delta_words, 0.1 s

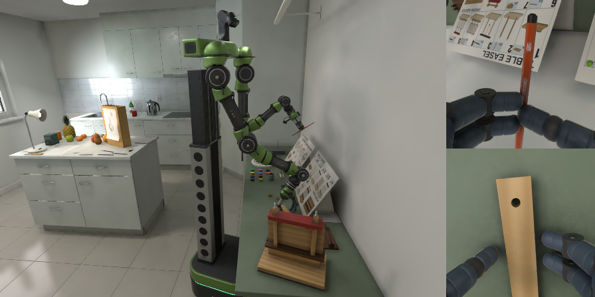R 342 801 1234, 0 100 0, 97 0 22, 41, tips 0 -30 146, 12 29 147, -12 29 147. L 526 424 1622, 38 69 -62, 42 47 78, 0, tips 0 7 128, 12 -7 130, -12 -7 130. Base. Camera 1618, -1 32 95, 100 3 0

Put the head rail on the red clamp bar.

R right 0 tipaway 0 close 6t500504500i500496500m500496500 L right 0t500492498i500516486m500516485 B500500500
